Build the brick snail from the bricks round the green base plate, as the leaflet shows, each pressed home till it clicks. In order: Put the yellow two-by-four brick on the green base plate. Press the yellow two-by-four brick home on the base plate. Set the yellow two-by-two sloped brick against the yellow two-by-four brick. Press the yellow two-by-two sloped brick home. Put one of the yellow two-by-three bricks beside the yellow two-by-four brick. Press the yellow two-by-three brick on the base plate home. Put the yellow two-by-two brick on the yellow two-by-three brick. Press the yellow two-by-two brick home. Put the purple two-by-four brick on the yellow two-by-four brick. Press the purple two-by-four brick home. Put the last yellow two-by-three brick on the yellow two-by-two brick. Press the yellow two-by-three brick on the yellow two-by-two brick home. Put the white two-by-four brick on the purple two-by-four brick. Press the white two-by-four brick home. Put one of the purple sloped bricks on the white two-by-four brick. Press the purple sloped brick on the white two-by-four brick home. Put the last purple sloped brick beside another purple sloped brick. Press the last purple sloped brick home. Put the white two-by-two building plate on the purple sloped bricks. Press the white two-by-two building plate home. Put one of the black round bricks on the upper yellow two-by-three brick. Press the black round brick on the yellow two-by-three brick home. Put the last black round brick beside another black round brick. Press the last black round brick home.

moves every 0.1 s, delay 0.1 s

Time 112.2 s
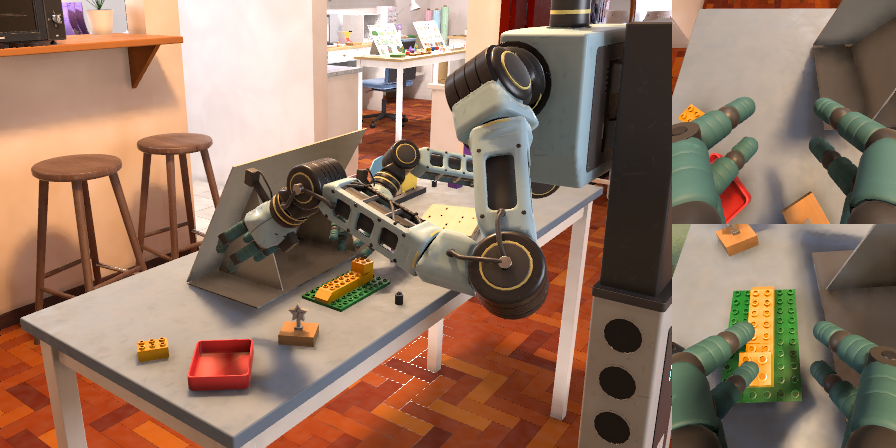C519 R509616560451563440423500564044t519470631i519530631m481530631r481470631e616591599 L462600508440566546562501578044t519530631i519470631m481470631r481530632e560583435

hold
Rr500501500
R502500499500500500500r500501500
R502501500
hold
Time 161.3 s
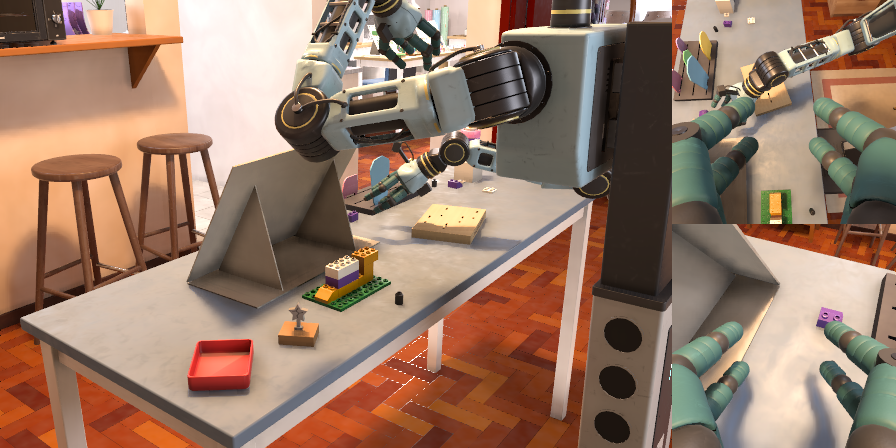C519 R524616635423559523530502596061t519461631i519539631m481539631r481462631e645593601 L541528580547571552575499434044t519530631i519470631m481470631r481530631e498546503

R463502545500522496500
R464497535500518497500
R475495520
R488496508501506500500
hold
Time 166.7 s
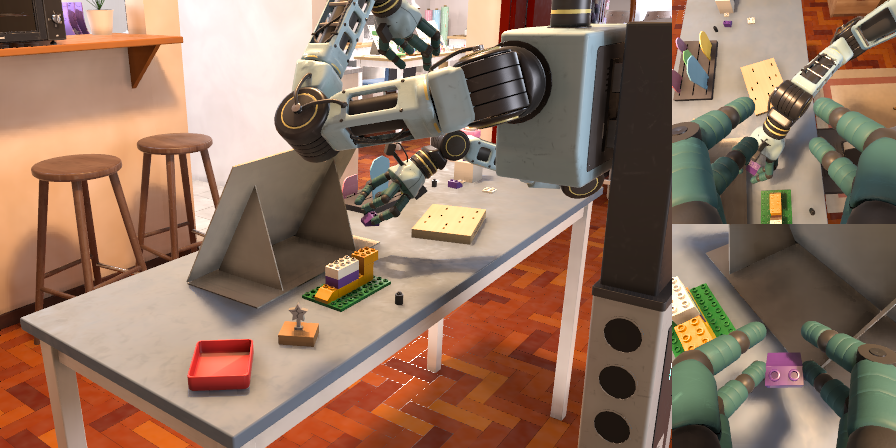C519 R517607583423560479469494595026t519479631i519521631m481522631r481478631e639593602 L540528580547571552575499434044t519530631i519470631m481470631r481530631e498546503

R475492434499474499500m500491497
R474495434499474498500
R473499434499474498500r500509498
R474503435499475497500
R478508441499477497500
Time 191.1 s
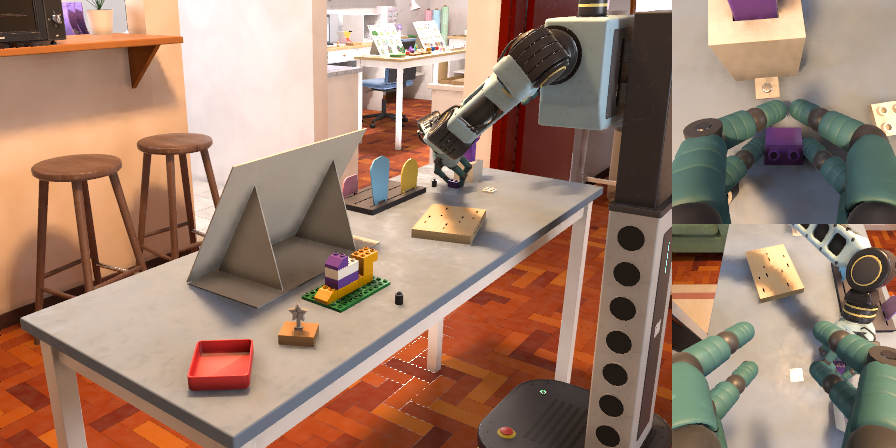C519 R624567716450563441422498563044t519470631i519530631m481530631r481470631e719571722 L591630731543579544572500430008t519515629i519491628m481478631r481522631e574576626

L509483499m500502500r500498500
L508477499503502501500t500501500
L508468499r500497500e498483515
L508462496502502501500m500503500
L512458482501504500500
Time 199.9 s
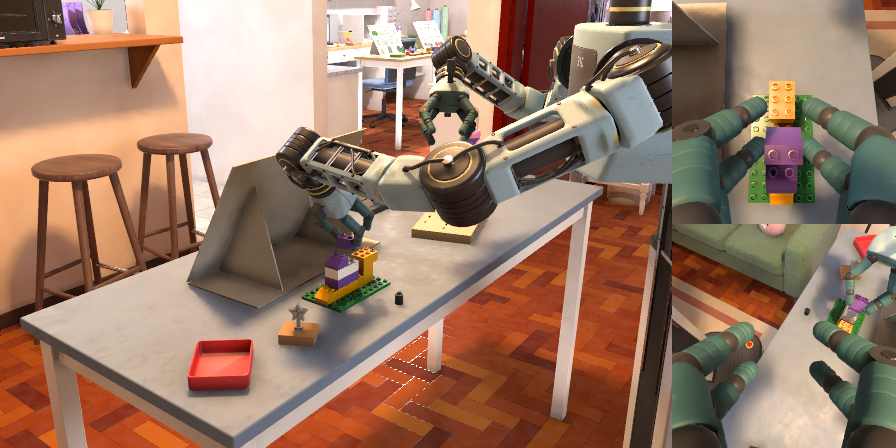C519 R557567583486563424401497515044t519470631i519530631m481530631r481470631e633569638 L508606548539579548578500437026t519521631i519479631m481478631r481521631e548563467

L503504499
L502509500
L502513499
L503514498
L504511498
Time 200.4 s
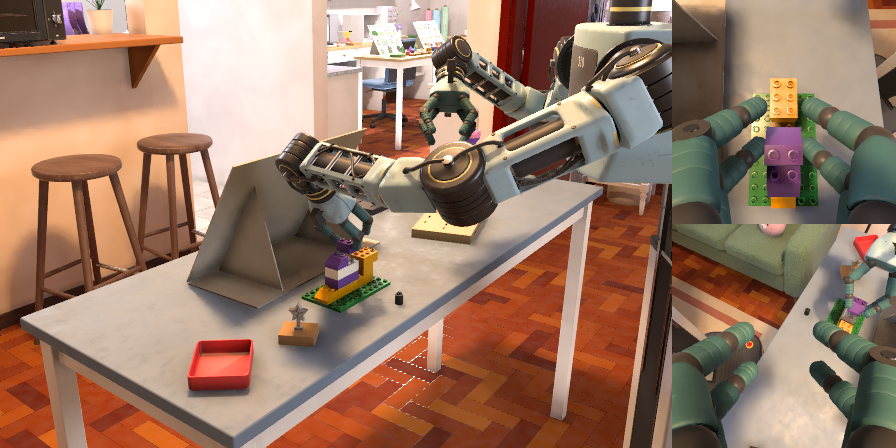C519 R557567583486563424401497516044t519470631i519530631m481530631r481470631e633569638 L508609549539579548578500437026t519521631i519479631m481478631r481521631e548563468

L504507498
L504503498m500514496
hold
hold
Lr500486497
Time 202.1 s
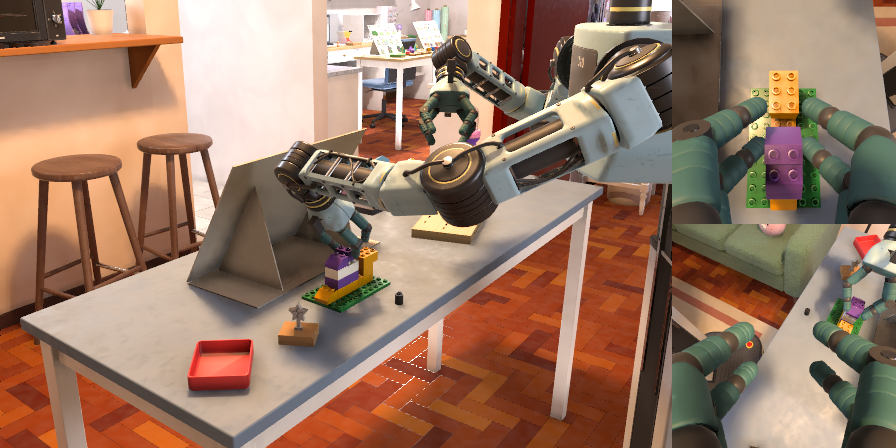C519 R557567583486563424401497515044t519470631i519530631m481530631r481470631e633569638 L508612548539579547578500437026t519521631i519479631m481478631r481521632e548563469

L506501499
L506501499r500487495
L506500499
hold
hold
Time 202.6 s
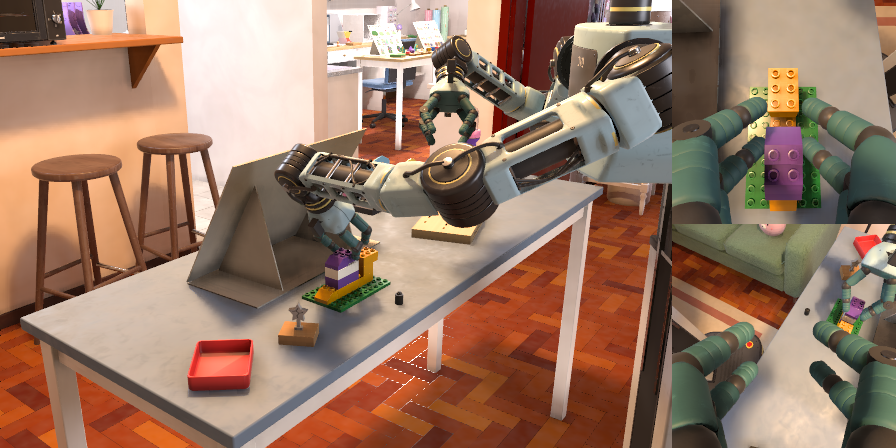C519 R557567583486563424401497515044t519470631i519530631m481530631r481470631e633569638 L508613548539579547578500437026t519521631i519479631m481479631r481521631e548564470

Lt500506500i500493500m500509496r500493496
Lt500509500i500491500m500505497r500497497
Li500492500m500503497r500498497
Lm500501498r500499498
Lm500500499r500500499
Lm500499500r500501500
Lm500497500r500502500
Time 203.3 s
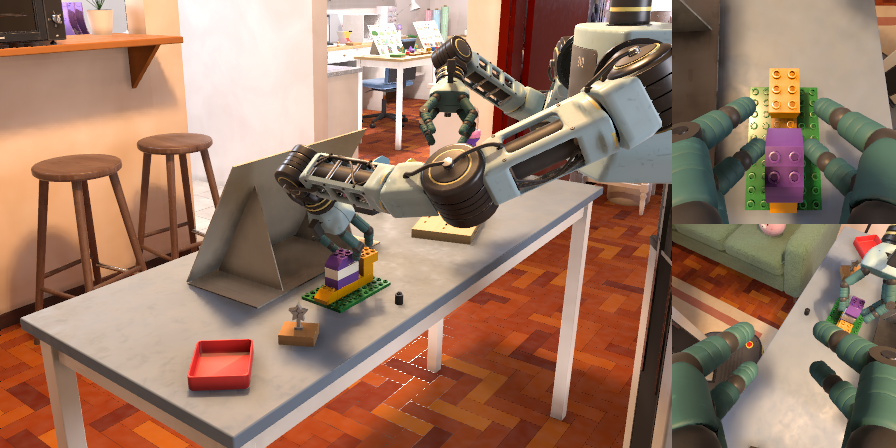C519 R557567583486563424401497515044t519470631i519530631m481530631r481470631e632569638 L508613548539579547578499437044t519530631i519471631m481477629r481524629e549564470

Lm500496501r500503501
Lm500495501r500505501
Lm500495502r500505502
Lm500496501
hold
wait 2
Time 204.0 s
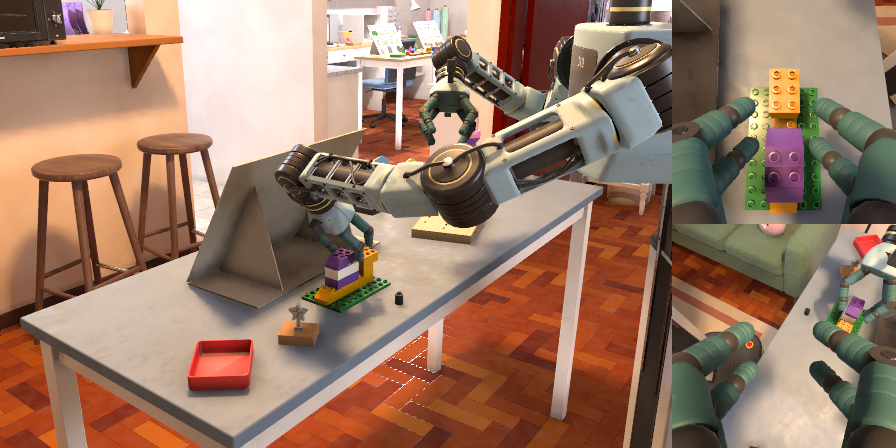C519 R557567583486563424401497515044t519470631i519530631m481530631r481470631e633569638 L508613548539579547578500437044t519530631i519470631m481471631r481530631e549564470

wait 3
L505486499
L505476498
L507474493
L510480488501501500500
L514489483
L517496481e499498496
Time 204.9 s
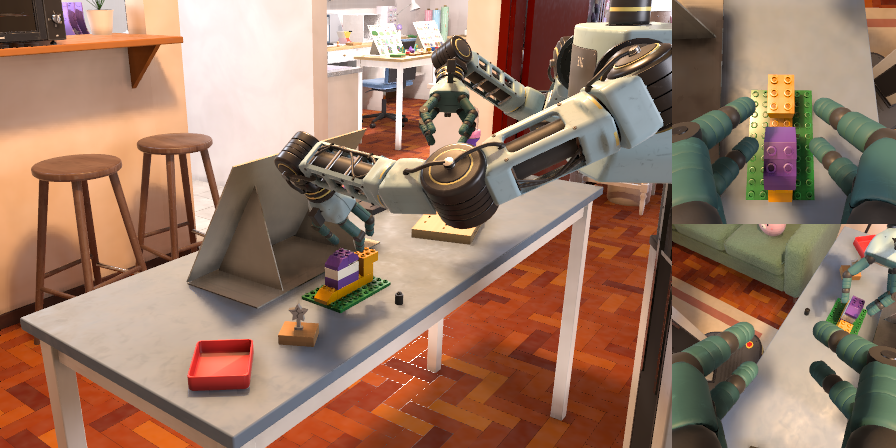C519 R557567583486563424401497515044t519470631i519530631m481530631r481470631e633569638 L508607546539579547578500437044t519530631i519470631m481470631r481530631e548563466

L514501485
L508504491
L504511496
L503516499
L504516501
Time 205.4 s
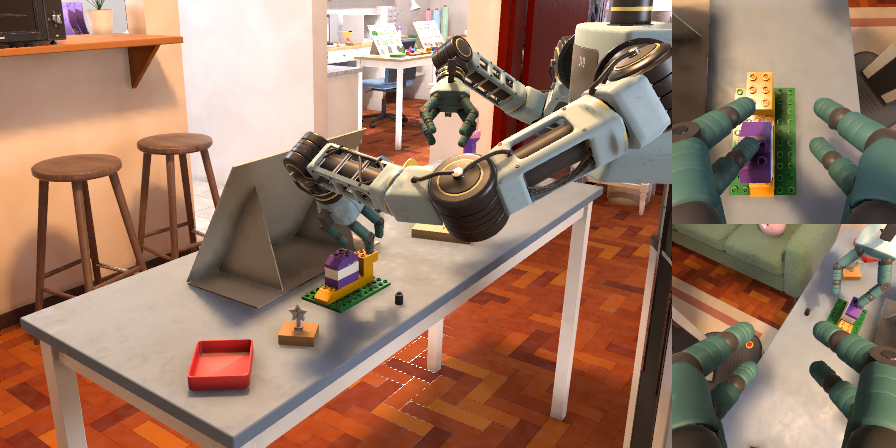C519 R557567583486563424401497516044t519470631i519530631m481530631r481470631e633569638 L512607541539579548577500436044t519530631i519470631m481470631r481530631e549565459

L504513500
Lm500498501
L503506499m500496502
L502498497m500495502
L499489497m500494503
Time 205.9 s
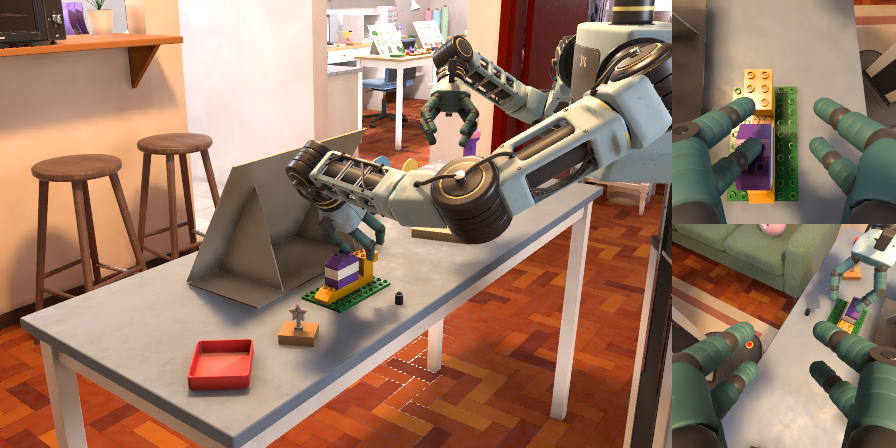C519 R558567583486563424401497515044t519470631i519530631m481530631r481470631e632568638 L512610542538579548577501436044t519530631i519470631m481473629r481530631e550566460

L494479501
L490473506m500495502
L492478507m500499500
Lm500502499
hold
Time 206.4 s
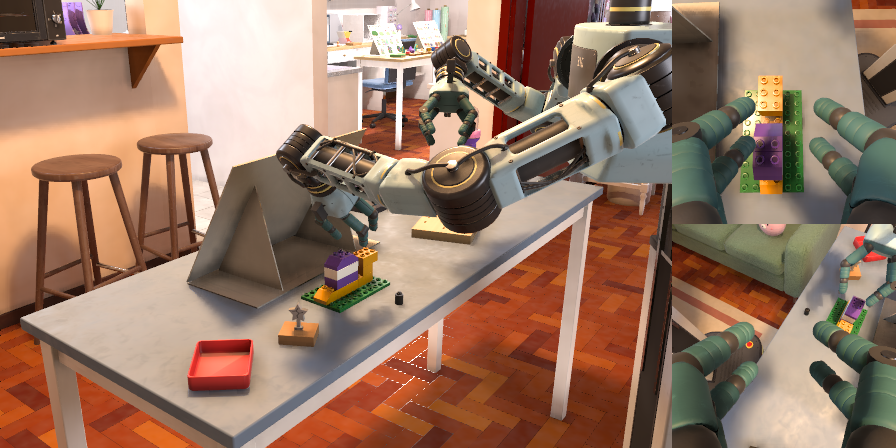C519 R557567583486563424401497515044t519470631i519530631m481530631r481470631e633569638 L509603544540579547577500436044t519530631i519470631m481467632r481530631e548563463

hold
hold
hold
Ri500501500m500501500
Rt500494502i500506501m500506502r500495501
Rt500483503i500517503m500517503r500483503
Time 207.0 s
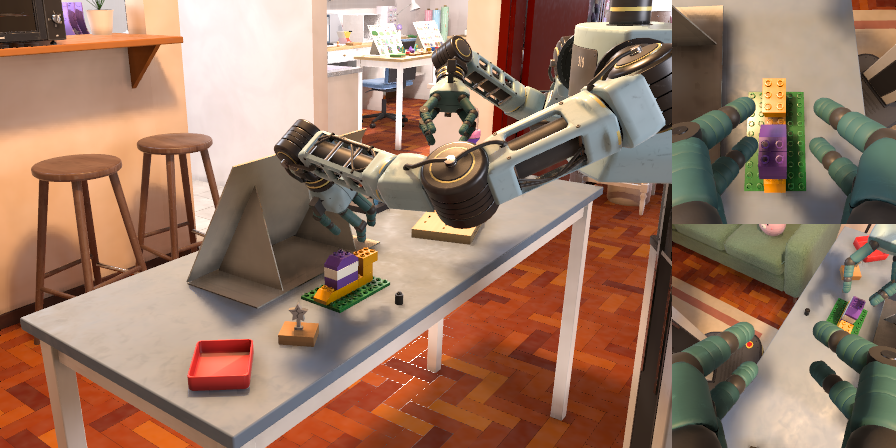C519 R557567583486563424401497515044t519470631i519530631m481530631r481470631e633569638 L508602544539579547577500436044t519530631i519470631m481470631r481530631e547562463

Rt500474501i500528501m500528501r500472501
Rt500471499i500530499m500530499r500470499
Rt500480497i500522497r500478497
Rm500512498
Rt500497499
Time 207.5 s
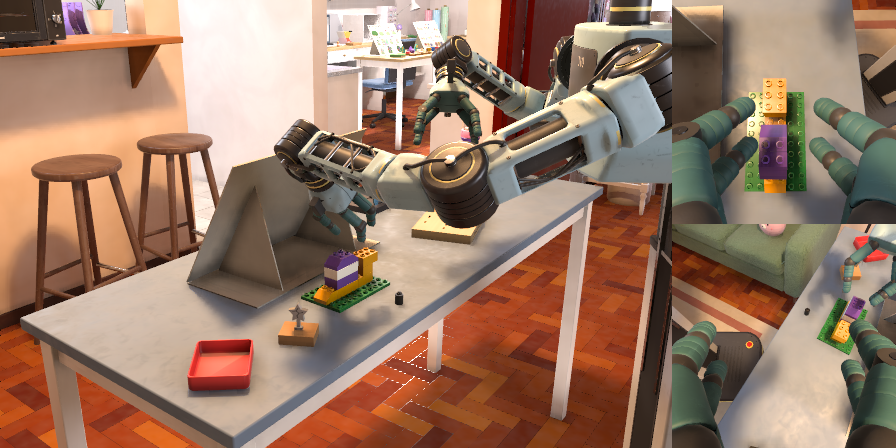C519 R557567583486563424401497515108t519437632i519561633m481561633r481439633e633569638 L508602544539579547577500436044t519530631i519470631m481470631r481530631e547562463

Rm500502499
R503502501500501500500t500506500i500494500m500495499r500505500 Lt500506500i500494500m500494500r500506500
R509505516502508500500t500512500i500488500m500489500r500512500 L503496498t500507500i500493500m500493500r500507500
R516509533504515499500t500512500i500488500m500489500 L504492495
R522512546505521498500t500511500i500489500m500489500r500511500 L512486481i500496500
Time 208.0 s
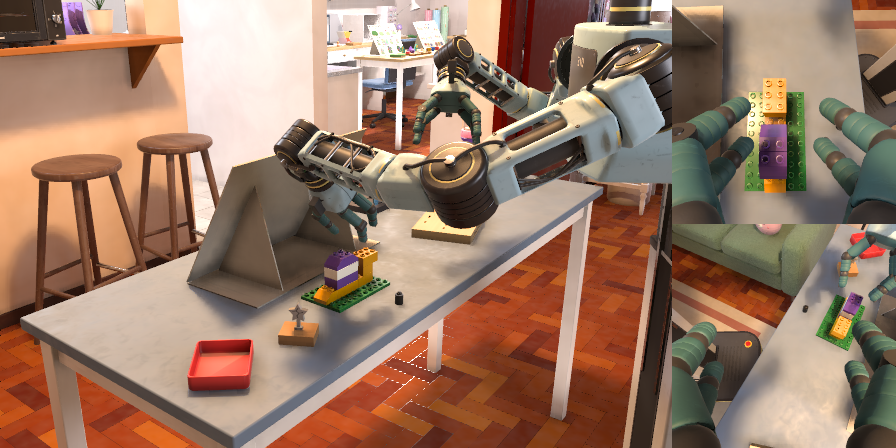C519 R558568586483564425402497520099t519443631i519558632m481558632r481442632e634569637 L508601544539579547577500436054t519536631i519466631m481465631r481535631e547562463

R525514550505523497500t500511499i500489499m500490499r500510499 L522482465
R526515551505523497500t500511494i500489496m500490498r500511498 L529482452
R525516550506523496500t500512488i500489491m500489492r500511493 L531484446e508502461
R525517551506523496500t500516483i500483483m500486486r500514486e528496488 L532489445
R524518553505523496500t500513486i500485484m500484483r500516483e526492492 L533493445500500499500
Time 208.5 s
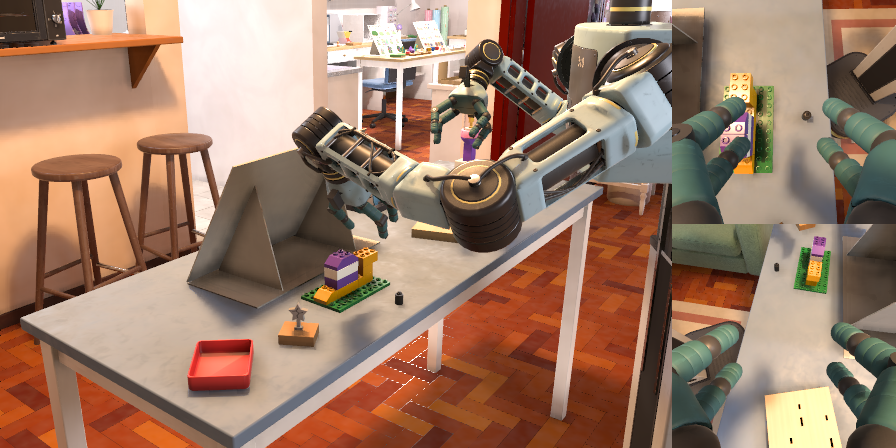C519 R567574608462569438414498551063t519462623i519541626m481542627r481458628e651577625 L518594529538579548577501437058t519537631i519463631m481463631r481537631e551564447

R523519554505523496500t500506494i500492490m500488487r500512486 L533498445
R523520554505524495500t500503497i500496495m500495494r500505494 L533503445
R523520552505524495500t500501499i500500499m500501500r500499500 L532509444
R523520552504524495500t500504498i500494498m500496500r500503500 L532513445
R523521552504524495500t500501500i500499500m500499500r500500499 L529516449
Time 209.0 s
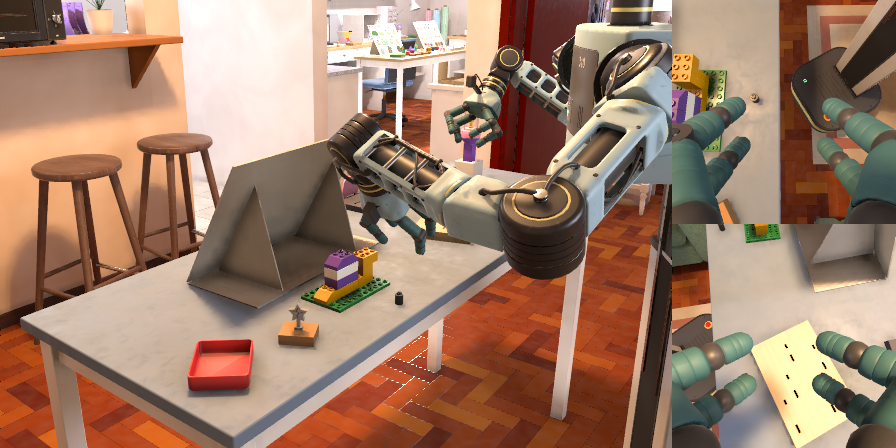C519 R575582631449575458436499577040t519472612i519529613m481530614r481470614e663577617 L531594507538579548578501437058t519537631i519463631m481463631r481537631e563564424

R523522552503524495500t500503499i500494498m500493497r500507497 L525516457
R523523552503524494500t500499500i500501499m500500498r500501498 L517512471
R522524553503524494500t500502499i500497498m500498499r500503499
R522524553503524494500t500498501i500502500m500502500r500498500
R522525553502524494500t500498500i500502500m500502499
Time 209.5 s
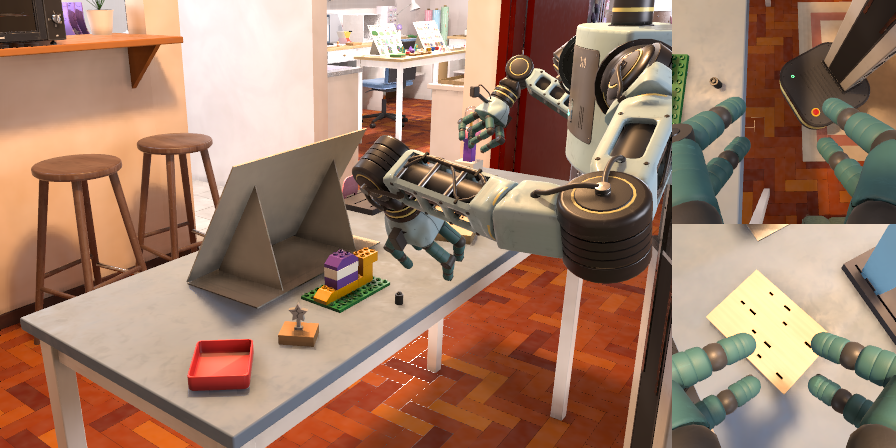C519 R584591654444580479465500594034t519475611i519525611m481526612r481474612e667577613 L539599495538579548577500437058t519537631i519463631m481463631r481537631e575560411

R522525552502525494500r500498500
R522526552502525494500t500499500e492493518
R522527552502524494500
R522527552501524494500
R521528552500524494500
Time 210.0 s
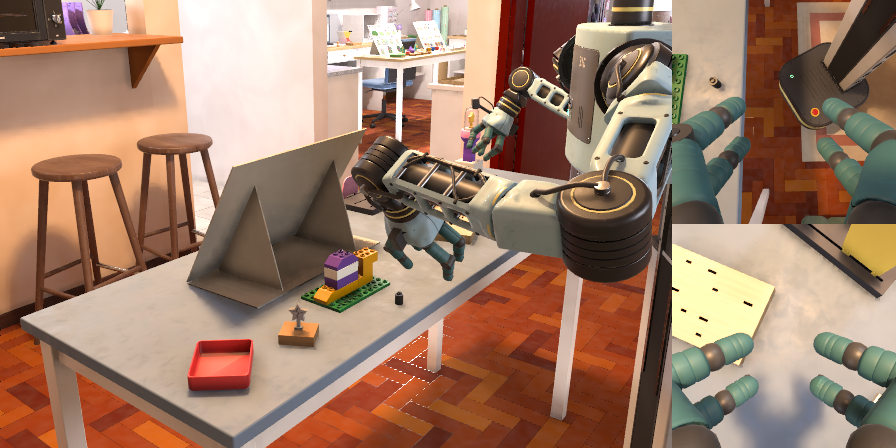C519 R592602678448585499498500600038t519473612i519527612m481527611r481473612e667576614 L539599494539579547577500437058t519537631i519463631m481463631r481537631e575559411

R521529552500525494500
R521530552500525494500
R521530552500525494500
R521530552499524494500
R520531550499524495500
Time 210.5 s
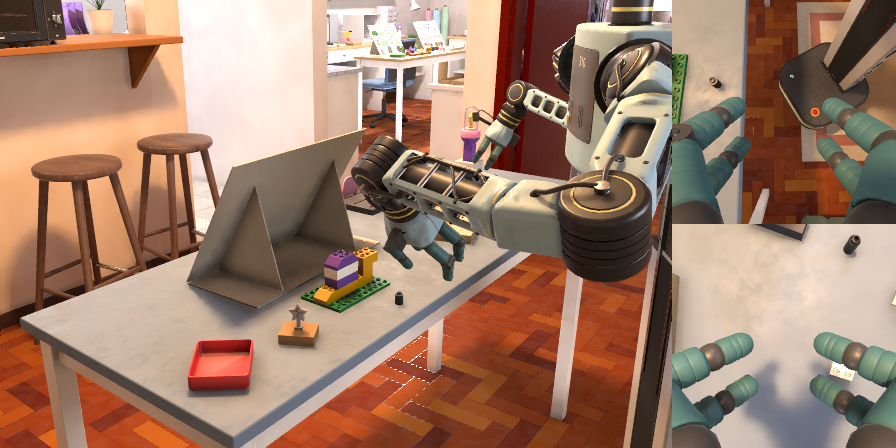C519 R601614701457589513533501594039t519472612i519527612m481527611r481472612e662574621 L539599494539579547577500437058t519537631i519463631m481463631r481537631e575559411

R518529545499522495500
R515525537499519496500
R511516523500513497500
hold
hold
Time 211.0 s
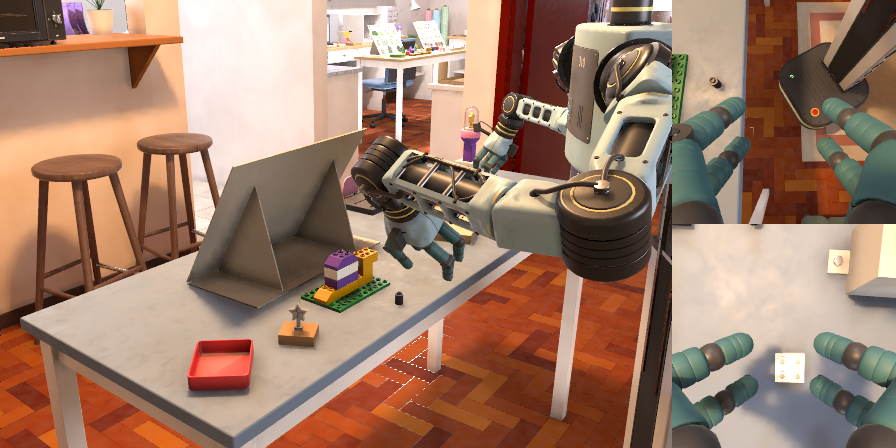C519 R607625718467592521556502583039t519472612i519527612m481527611r481472612e653571630 L539599495539579547577500437058t519537631i519463631m481463631r481537631e575559411

hold
hold
hold
R499501497
hold
L501503497
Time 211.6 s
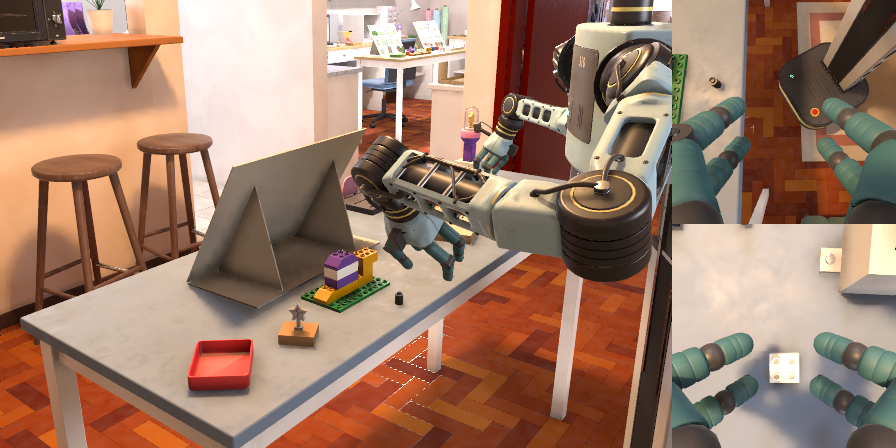C519 R608625719468592522558500582039t519472612i519527612m481527611r481472612e653571630 L539599495539579547577500437058t519537631i519463631m481463631r481537631e575559411

hold
hold
hold
hold
R500515495
R500528494
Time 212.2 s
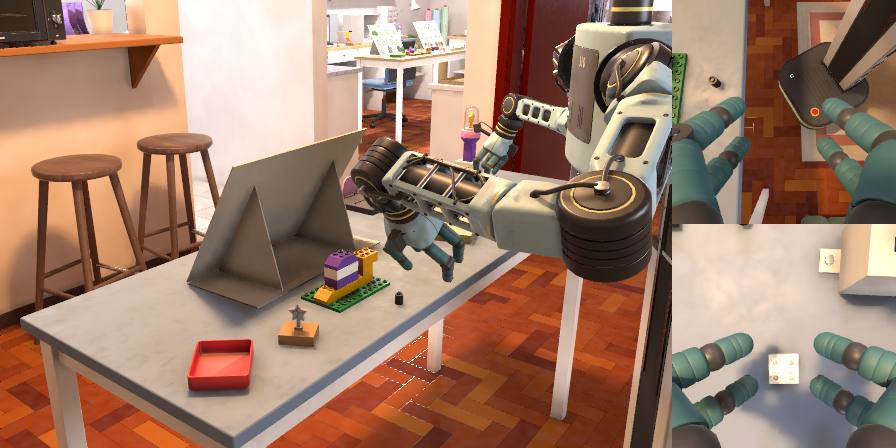C519 R607625719468592522558500582039t519472612i519527612m481527611r481472612e652571631 L539599494539579547577500437058t519537631i519463631m481463631r481537631e575559411

R500533494
R500527494
R500516495
R500508495
R500503495
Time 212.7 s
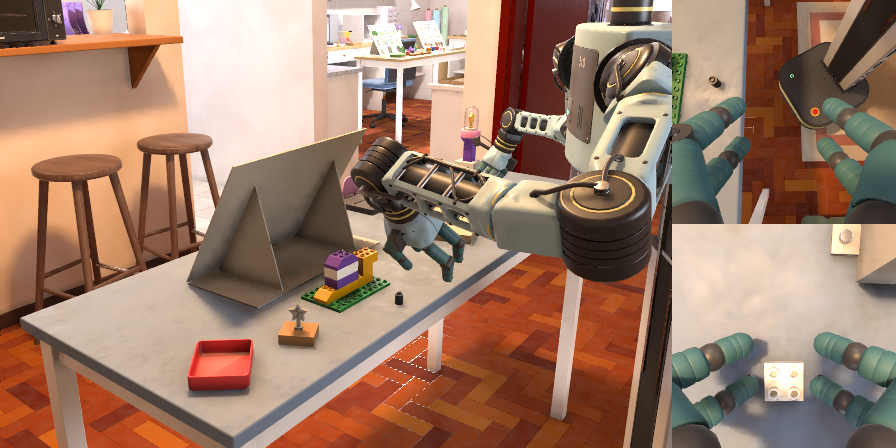C519 R608635719468592522558501582039t519472612i519527612m481527611r481472612e650573630 L539599494539579547577500437058t519537631i519463631m481463631r481537631e575559411

hold
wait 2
Rt500503497i500496497m500496497r500503497
Rt500509497i500490497m500490497r500509497
Rt500510498i500490498m500490498r500510498
Rt500508499i500494499m500495499r500510499
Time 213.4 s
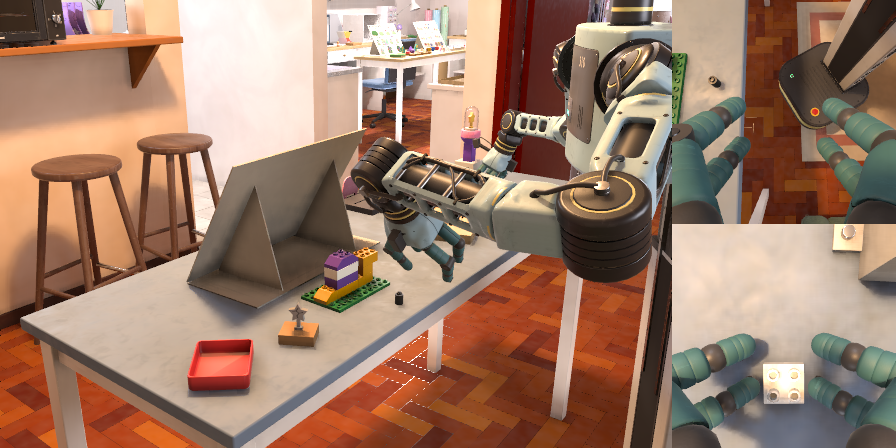C519 R608636719468592522558501582032t519476610i519524610m481524610r481476610e649573630 L539599494539579547577500437058t519537631i519463631m481463631r481537631e575559411

Rt500505500i500495500m500501500r500500499
Rt500500499i500499499m500498499r500502498
Rt500502499i500495498m500494498r500505498
Rm500493498r500506498 L502501498
Rt500502499i500496498m500494498
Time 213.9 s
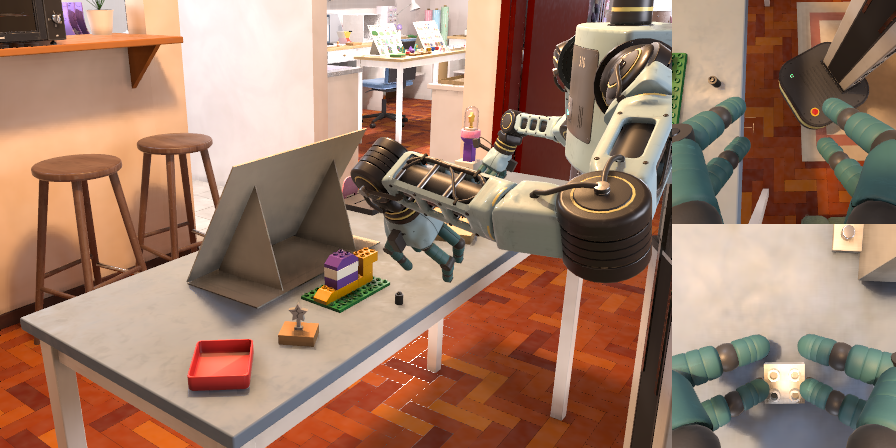C519 R608636719468592522558500582016t519484608i519516608m481519608r481482608e649573630 L539599494539579547577500437058t519537631i519463631m481463631r481537631e575559411

Rt500502499m500494497r500506497
Ri500498499m500493497r500507497
Rt500502499i500498499m500492496r500507496
Rt500501499
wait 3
R500498495
R500494495
R499489495
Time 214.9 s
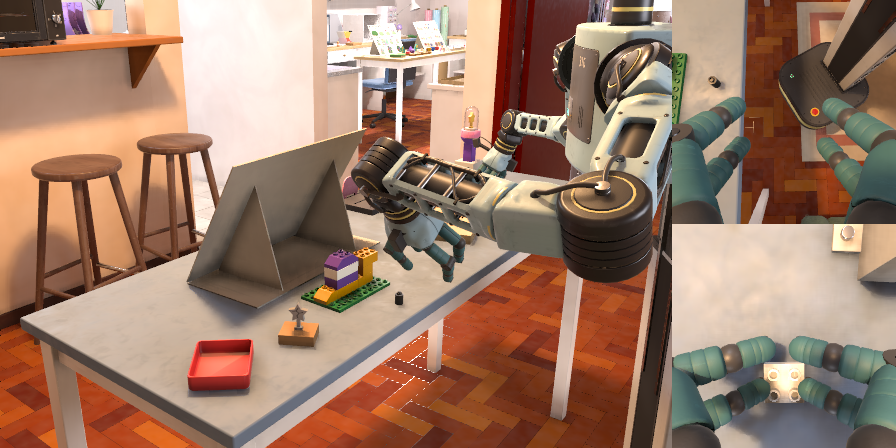C519 R608636719468592522557500582007t519487606i519511606m481518609r481482609e649573630 L539599494539579547577500437058t519537631i519463631m481463631r481537631e575559411

R499485495
R499481495
R498478493500499500500e493489512
R489479478500495500500e500495504
R479480462500492500500e506501496
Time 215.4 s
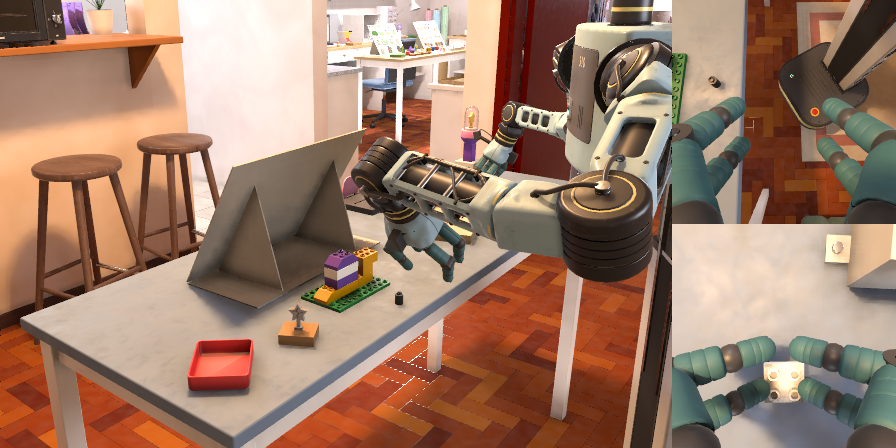C519 R608629719468592522558500582007t519487606i519511606m481518609r481482609e652572630 L539599494539579547577500437058t519537631i519463631m481463631r481537631e575559411

R471482448500489501500
R468483442499488501500
R467483440499487501500
R466484440499486501500
R466484441499486501500
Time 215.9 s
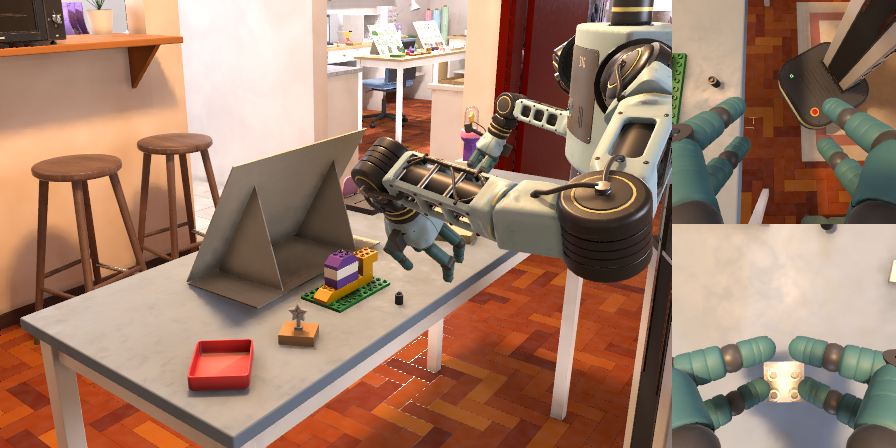C519 R597621700466592519546499589007t519487606i519511606m481518609r481482609e660575622 L539599494539579547577500437058t519537631i519463631m481463631r481537631e575559411

R466484441499486501500e497500502
R467483440498487501500
R467484440498486500500
R467484440498486500500
R466484441499486501500
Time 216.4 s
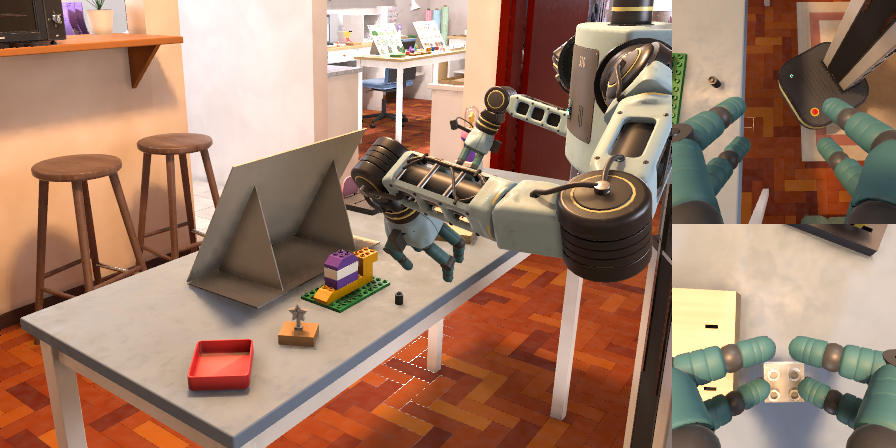C519 R583613676463592512529499596007t519487606i519511606m481518609r481482609e663576617 L539599494539579547577500437058t519537631i519463631m481463631r481537631e575559411

R466484441499486501500
R467485440499486501500
R467486440499486500500e479497523
R467487440499486500500e475496526
R466487441499486500500e471495529
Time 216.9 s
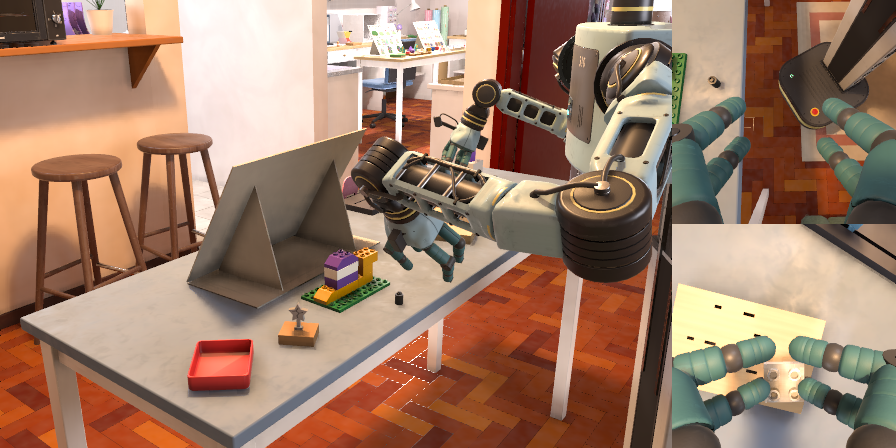C519 R569606652461592505510499600007t519487606i519511606m481518609r481482609e661577618 L539599494539579547577500437058t519537631i519463631m481463631r481537631e575559411

R466487441499486501500e466495529
R466488440499486501500
R466489440499485501500
R466491440499485500500
R467492441499485500500
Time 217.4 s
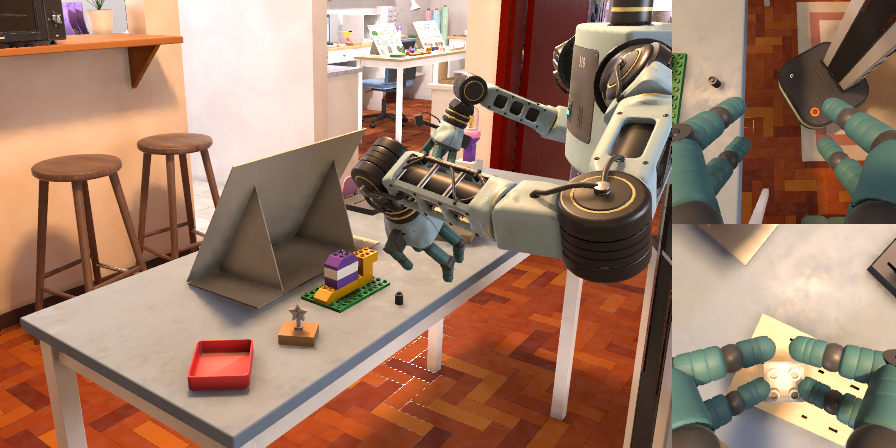C519 R554601628461592497490499600007t519487606i519511606m481518609r481482609e651575628 L539599494539579547577500437058t519537631i519463631m481463631r481537631e575559411

R467493441499486500500
R466494441499486500500
R466496441499485501500
R465497441499485501500
R465499441499485501500
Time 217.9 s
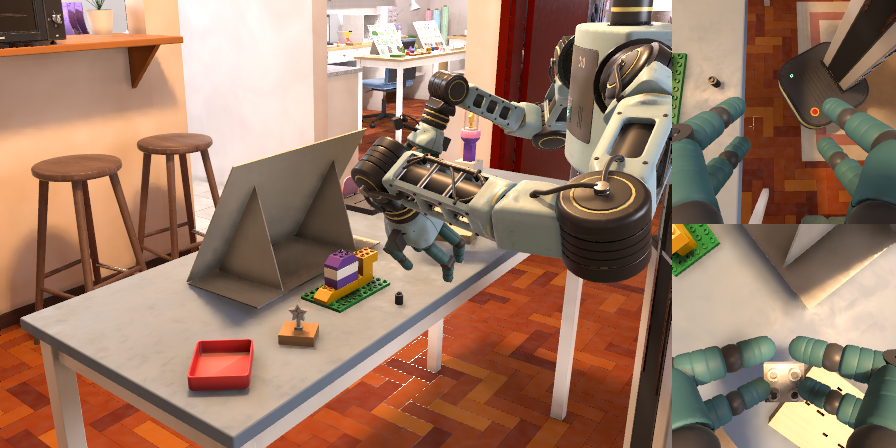C519 R539598603463592489470500596007t519487606i519511606m481518609r481482609e628574635 L539599494539579547577500437058t519537631i519463631m481463631r481537631e575559411

R464501440500485500500
R464503439500484500500
R464505439500484501500
R465507439499484501500
R465509440500485501500
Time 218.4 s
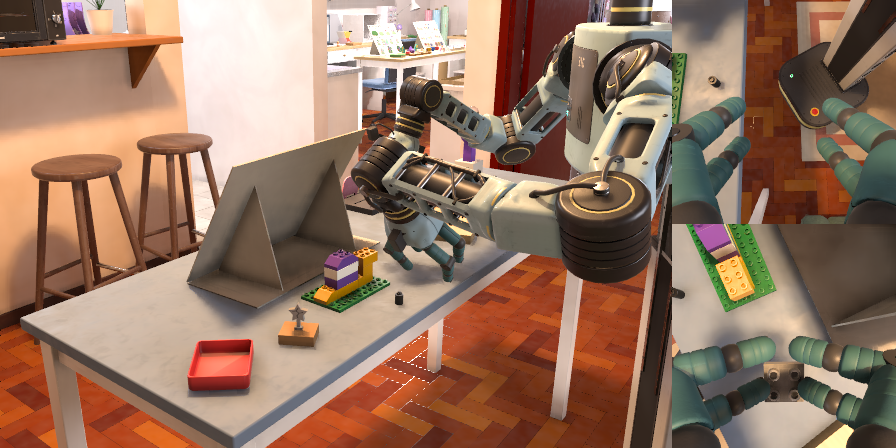C519 R524599579467592481451500587007t519487606i519511606m481518609r481482609e604580624 L539599494539579547577500437058t519537631i519463631m481463631r481537631e575559411

R465511441500485501500
R465513441500485501500
R465516442500485501500
R467518443500486500500
R470518448500487501500
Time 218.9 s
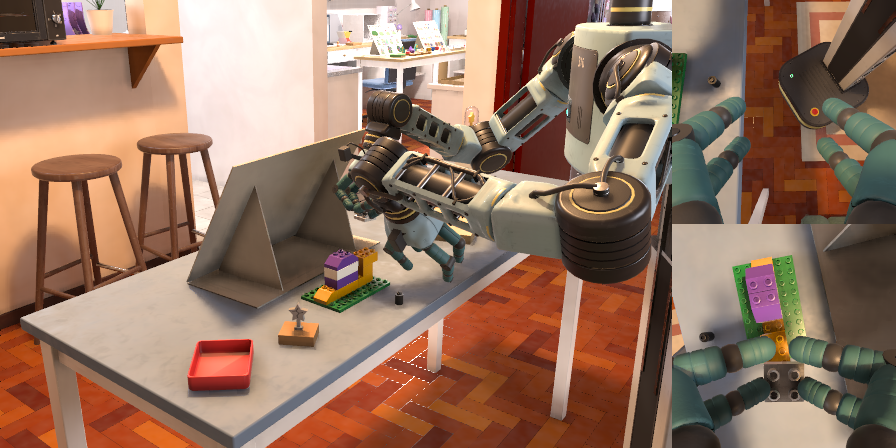C519 R510604555472592474433501574007t519487606i519511606m481518609r481482609e586580607 L539599494539579547577500437058t519537631i519463631m481463631r481537631e575559411

R475516456500489501500
R484511471
R493506485500496501500
hold
hold
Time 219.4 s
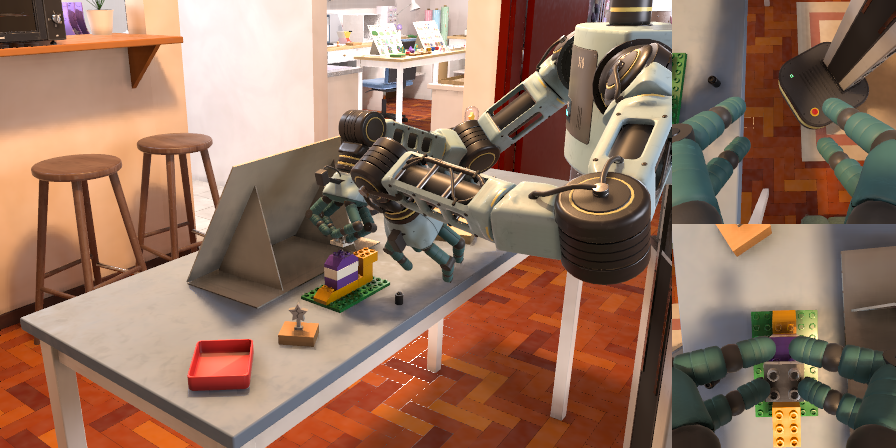C519 R500609539476592470424501564007t519487606i519511606m481518609r481482609e577577594 L539599494539579547577500437058t519537631i519463631m481463631r481537631e575559411

R501501498
hold
R501504498501500500500
R501509499504499498500
R501512499506499497500
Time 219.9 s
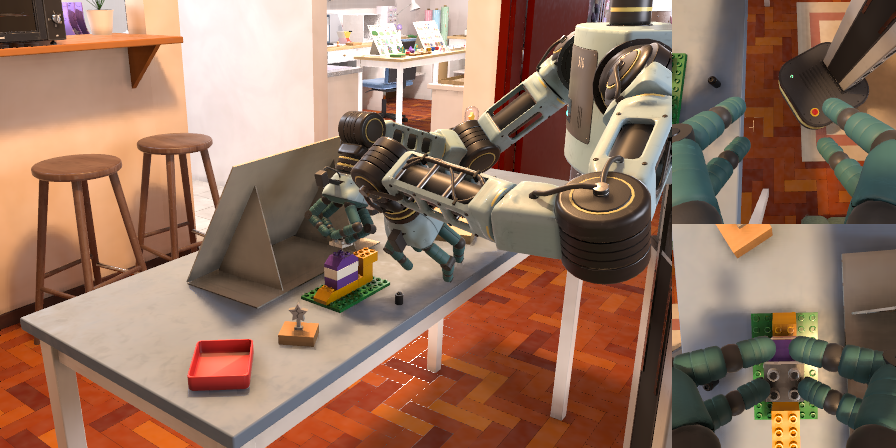C519 R500610538476592470423500564007t519487606i519511606m481518609r481482609e577577594 L539599494539579547577500437058t519537631i519463631m481463631r481537631e575559411

R501512499
R501508499
hold
hold
hold
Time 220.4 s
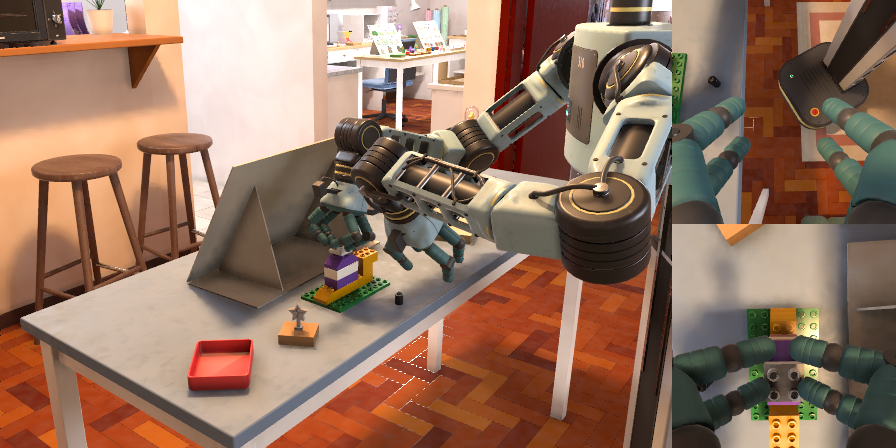C519 R500613538478594475423499563007t519487606i519511606m481518609r481482609e576576592 L539599494539579547577500437058t519537631i519463631m481463631r481537631e575559411

hold
R502501499
R502501500501500500500
R502502500
R502502500
R502503499
R502503499
hold
